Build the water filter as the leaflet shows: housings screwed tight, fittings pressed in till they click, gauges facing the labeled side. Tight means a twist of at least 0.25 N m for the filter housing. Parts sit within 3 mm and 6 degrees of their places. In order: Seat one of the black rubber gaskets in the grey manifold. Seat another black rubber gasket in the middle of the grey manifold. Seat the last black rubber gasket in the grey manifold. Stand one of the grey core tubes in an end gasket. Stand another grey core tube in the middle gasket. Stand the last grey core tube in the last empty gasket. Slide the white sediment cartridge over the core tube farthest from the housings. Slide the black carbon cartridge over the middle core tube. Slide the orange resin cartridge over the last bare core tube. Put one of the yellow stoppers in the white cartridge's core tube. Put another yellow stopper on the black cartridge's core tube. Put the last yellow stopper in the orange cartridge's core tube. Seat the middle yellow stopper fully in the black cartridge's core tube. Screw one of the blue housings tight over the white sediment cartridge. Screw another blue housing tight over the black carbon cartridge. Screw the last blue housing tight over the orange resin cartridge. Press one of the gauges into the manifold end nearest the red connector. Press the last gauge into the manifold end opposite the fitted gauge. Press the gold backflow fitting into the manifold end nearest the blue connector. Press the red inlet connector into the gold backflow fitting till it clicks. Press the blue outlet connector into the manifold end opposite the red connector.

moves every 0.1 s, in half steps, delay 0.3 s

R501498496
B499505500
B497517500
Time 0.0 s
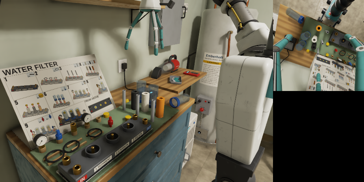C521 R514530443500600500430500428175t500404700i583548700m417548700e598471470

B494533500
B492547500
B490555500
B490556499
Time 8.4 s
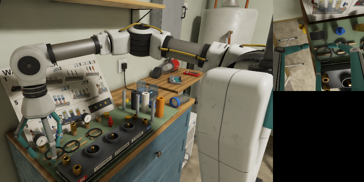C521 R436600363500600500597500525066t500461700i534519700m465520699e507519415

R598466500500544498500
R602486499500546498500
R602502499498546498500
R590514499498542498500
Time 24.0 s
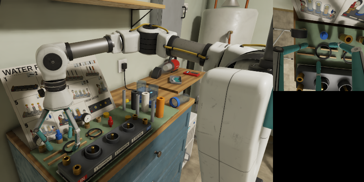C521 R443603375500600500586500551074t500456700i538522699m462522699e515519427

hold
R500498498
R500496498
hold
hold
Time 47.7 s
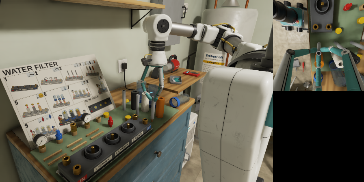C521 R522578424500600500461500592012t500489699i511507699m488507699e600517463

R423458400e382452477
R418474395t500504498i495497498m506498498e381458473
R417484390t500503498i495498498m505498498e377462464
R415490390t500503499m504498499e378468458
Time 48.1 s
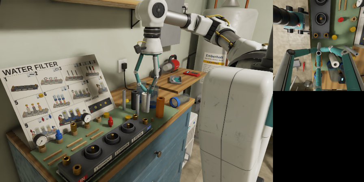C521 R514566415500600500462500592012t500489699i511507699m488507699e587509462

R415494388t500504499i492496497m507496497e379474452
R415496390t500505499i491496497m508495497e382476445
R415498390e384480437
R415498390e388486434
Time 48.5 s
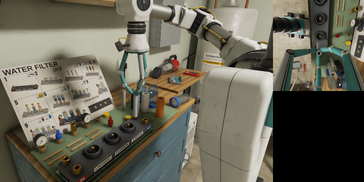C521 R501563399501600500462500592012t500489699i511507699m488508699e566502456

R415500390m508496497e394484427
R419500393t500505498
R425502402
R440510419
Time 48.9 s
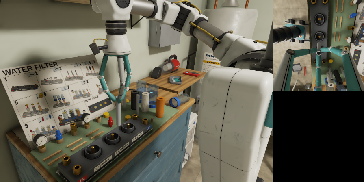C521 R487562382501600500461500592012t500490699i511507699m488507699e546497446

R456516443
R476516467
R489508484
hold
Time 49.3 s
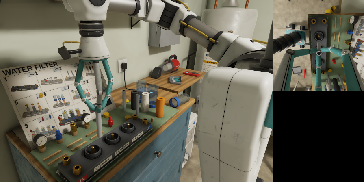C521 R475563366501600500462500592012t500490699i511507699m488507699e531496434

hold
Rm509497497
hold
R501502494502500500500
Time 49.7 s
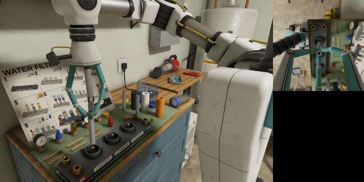C521 R471565362501600500462500592012t500490699i511507699m488507699e527497431

R500504492506500501500
R500508490
R500510490506500499500
R499516494
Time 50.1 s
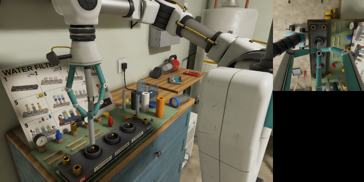C521 R471565362500600500462500592012t500490699i511507699m489508699e527497431

R501528496
R501536496
R501538496
R501532496
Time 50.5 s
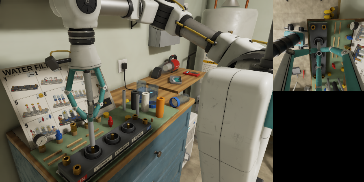C521 R471567362500600503462497592012t500490699i511507699m489508699e526496429

R501524496t500504499i491497497m508496497
R501514496
hold
hold
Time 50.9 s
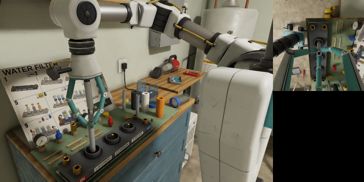C521 R471572362501600503462497592012t500490699i511507699m489508699e524499430

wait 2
Rt500502500i495498499m504498499
Rt500499500i500500501m500500501
Ri501501500m499501500
Rt500498500i501501500m499501500
R500500498t500498500i502501499m498501499
Rt500497500i502501500m498501500
Rt500490500i507504500m493504500
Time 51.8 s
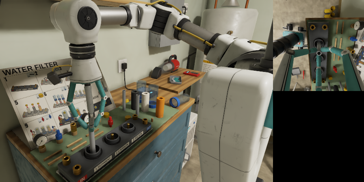C521 R471574361501600503462497592015t500488699i512508700m487509699e524500430

Ri506503500m494503500
Ri505502500
Rt500498500
hold
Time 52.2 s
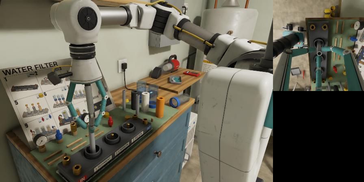C521 R471575362501600503462497592027t500481699i517511699m483511699e524500430

R498496498
hold
R499494496
R502484500
R505464507
R512454525
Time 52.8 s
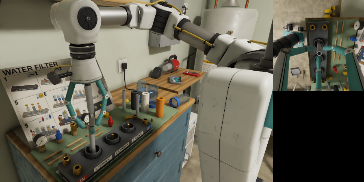C521 R471574362501600503462497592033t500477699i520512699m480512699e524500430

R522458545
R534474570e561494554
R545492596498500500500e580508572
R553504616e598516584
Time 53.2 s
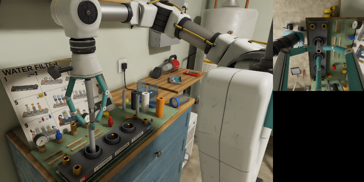C521 R472570363500600503461497592034t500477699i520512699m480512699e526498431

R559512627498500500500
R561514630
R561514630
R559514629
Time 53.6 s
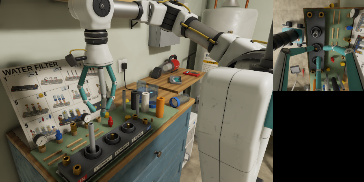C521 R478568377500600502462498592034t500477699i520512699m480512699e537498441

R557514629500500500500
R559514629498500500500e621534548
R559514629e619532539
R559514627e616528530
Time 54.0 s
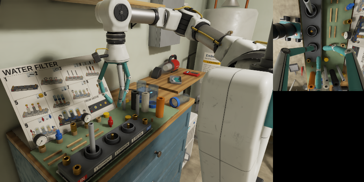C521 R488570398500600501461499592034t500477699i520512699m480512699e556504454

R558512623
R550514609500500498500
R540512589
R527510560
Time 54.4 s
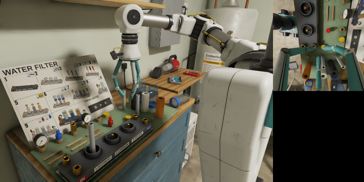C521 R497573419500600500461500592034t500477699i520512699m480512699e575509461

R514506531
hold
hold
hold
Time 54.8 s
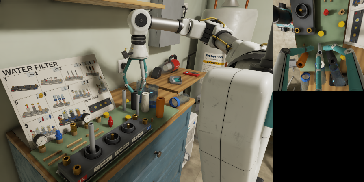C521 R504575435500600499461501592034t500477699i520512699m480512699e588513463

R500508498
R500518500
R500528502
R498532500
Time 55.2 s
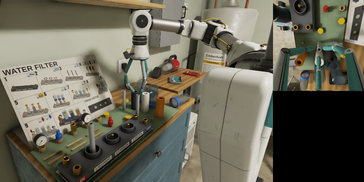C521 R505576437500600500461500592034t500477699i520512699m480512699e589513463

R498528498
R501524496
hold
R500506498
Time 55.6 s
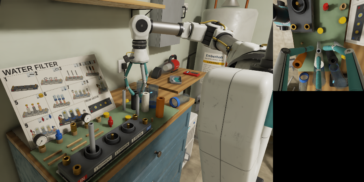C521 R505580438500600500461500592034t500477699i520512699m480512699e589515463

hold
hold
hold
hold
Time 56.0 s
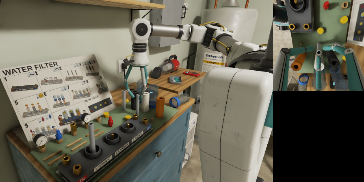C521 R505583438500600500461500592034t500477699i520512699m480512699e589517464

Rt500505500i496497500m503497500
Rt500510500i491495500m508494500
Rt500501500i498499500m501499500
Rt500505499i493496498m507496498
Rt500503500i497498500m502499500
Rt500504501
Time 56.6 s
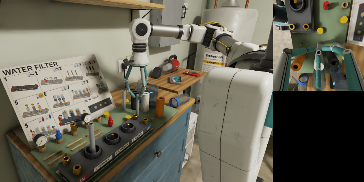C521 R505583438500600500461500592020t500484699i514508699m485508699e589517464

Rt500502501m501499502
Rt500501499i498499499m502499499
Rt500503498i495497498m505498498
Ri496498498m503498498
Rt500504499i495497499m504497499
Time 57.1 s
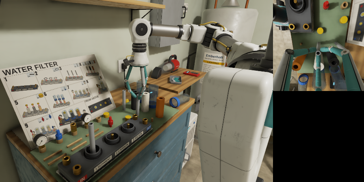C521 R505583438500600500461500592015t500486700i511507699m487507699e589517464

Rm505497499
hold
Rt500504499i495497498
R499486496
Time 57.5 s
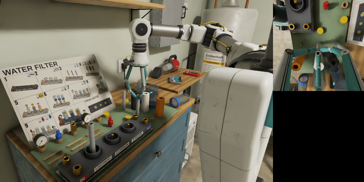C521 R505583438500600500461500592013t500487699i510506699m488507699e589517464

R499466494
R497446485
R492434470e487468493
R482430446e467460490
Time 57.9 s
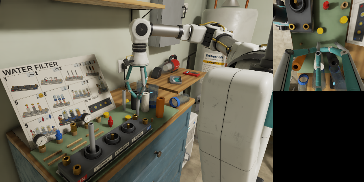C521 R505583438500600500461500592012t500487699i510506699m488507699e589517464

R471430417
R463440395
R458452380
R457468374
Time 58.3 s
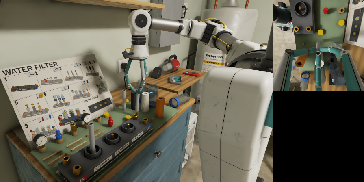C521 R504574434500600500462500592012t500487699i510506699m488507699e587512463

R456478369m505496498e412466471
R456486367
R454492367
R454494367
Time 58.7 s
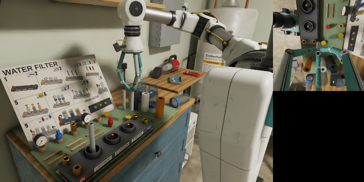C521 R497566417501600500461500592012t500487699i510506699m488507699e573506459

R455494371
R463498387e421480454
R471504409
R481508437
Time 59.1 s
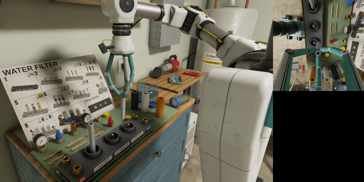C521 R490564397501600500461500592012t500487699i510506699m488506699e557500453

hold
hold
hold
hold
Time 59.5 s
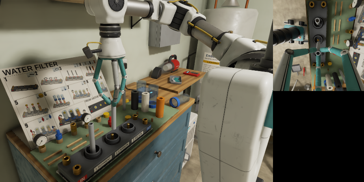C521 R485564381501600500461500592012t500487699i510506699m488506699e544497445

R499506496502500500500
R499516494504500501500
R499528494
R499536494
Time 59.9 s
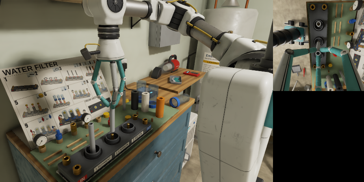C521 R484565379500600500461500592012t500487699i510506699m488506699e543497445

R501538496
R500536498
R500528498
R500520498
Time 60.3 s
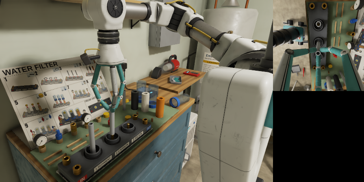C521 R484569379500600502461499592012t500487699i510506699m488506699e542498444

hold
hold
hold
R499498496t500502500i496498499m504497499
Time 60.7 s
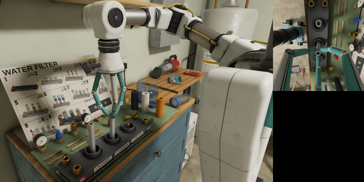C521 R484574379500600502461499592012t500487699i510506699m488506699e541501445

Rt500501500i499499500m501499500
R499496496t500499500i501500500m499500500
R500490498i501501500m499501500
R502474500t500498500i502501500m498501500
R500456508t500498500i502501500m498501500
R502448521t500494500i506504500m495503500
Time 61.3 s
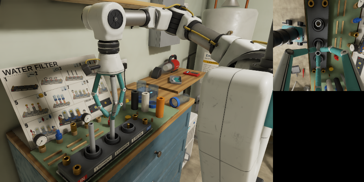C521 R484574379500600502461499592015t500486699i511506699m487507699e541501445

R501452537t500493500i508505500m494504500e536484515
R504470564t500494500e550498528
R505490591e562512538
R507508611e569528546
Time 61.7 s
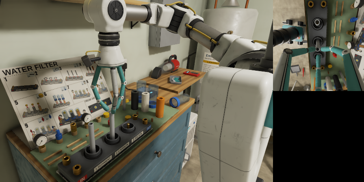C521 R484568381500600502462499592024t500481699i515509699m483509699e543499445

R507518623e573534546
R506522627500500500500e575536545
R508522628500500500500e572538540
R508524628e567534533
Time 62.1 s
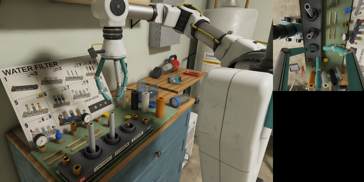C521 R485567396500600501461499592034t500477699i520512699m480511700e551500450

R508524630500500500500e564532528
R506522627
R506520627500500500500
R507514625
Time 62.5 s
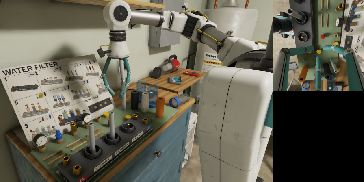C521 R486571417500600501462500592034t500477699i520512699m480511700e563506457

R508510618
R506508599
R505508572
R502506543
